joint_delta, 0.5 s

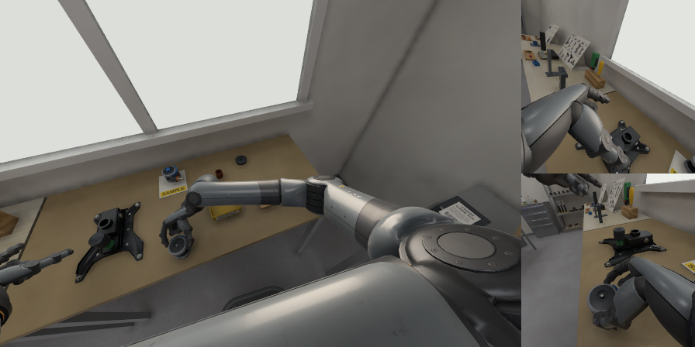R joints 49 16 -69 85 87 -51 8, 377 201 59, -64 18 -75, 38 92 -10, 36, tips 17 9 124, 27 79 125, 6 45 64, -14 43 56. L joints -52 27 40 136 -142 39 -99, 371 460 218, 76 -23 -60, -29 -96 -1, 70, tips 17 13 122, 29 -104 124, 6 -44 75, -13 -40 67. Torso joints 715. Base. Camera 123 -20 664, 60 -17 -78, -27 -96 0

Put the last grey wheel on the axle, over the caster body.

R498498499495500502496485t501507501i499495501m500500501r500500500 L500500500500500500500499t500500500i500498499m500500500r500501500 B500500500
